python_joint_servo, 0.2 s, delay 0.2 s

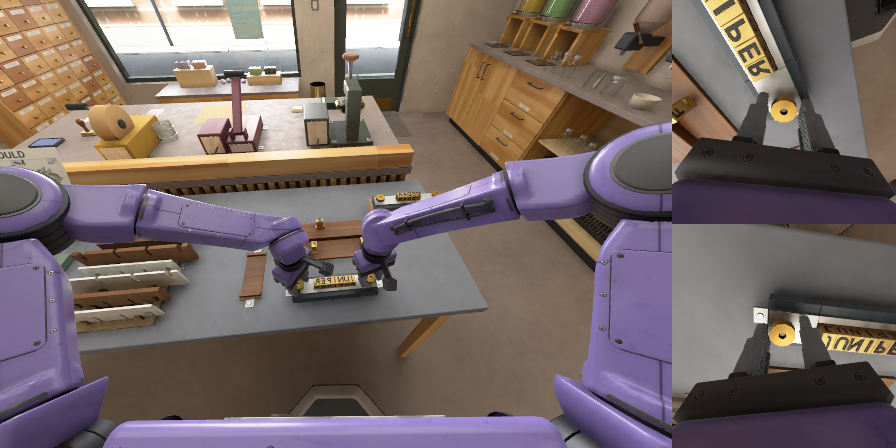R joints 129 18 39 114 -47 -54 59, 426 -98 888, 0 0 -100, -39 92 0, 38. L joints 118 30 50 118 84 69 -63, 408 99 888, 0 0 -100, -87 50 0, 38. Torso joints 744. Base. Camera 128 -1 1457, 66 -1 -75, -1 -100 0
right.servo_j([2.248, 0.317, 0.673, 1.990, -0.825, -0.951, 1.025])
right.gripper.move(0.038)
left.servo_j([2.067, 0.524, 0.881, 2.061, 1.464, 1.197, -1.099])
left.gripper.move(0.038)
torso.move(0.744)
base.move(0.000, 0.000, 0.000)

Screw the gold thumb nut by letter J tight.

right.servo_j([2.085, 0.477, 0.848, 1.992, -0.974, -1.162, 0.093])
left.servo_j([2.036, 0.546, 0.910, 2.060, 1.429, 1.229, -0.110])
